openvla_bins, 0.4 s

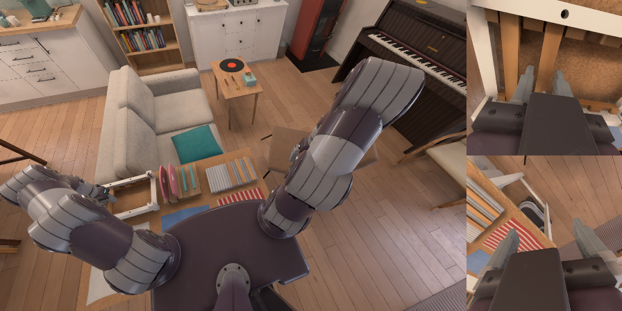R 310 20 700, -1 53 85, 98 17 -10, 94. L -623 231 803, 1 53 85, 95 -26 15, 36. Base. Camera 859, 0 -52 -85

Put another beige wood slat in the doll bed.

128 128 128 128 128 128 255 139 99 87 128 128 128 97 128 128 128
